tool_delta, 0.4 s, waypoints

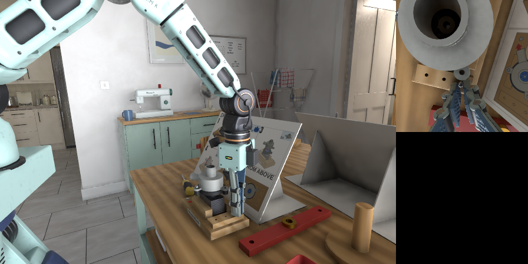R 92 318 535, 0 100 0, 56 0 83, 7. Base. Camera 374, -1 20 98, 100 4 0

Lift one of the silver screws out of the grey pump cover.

R500500500500500500510
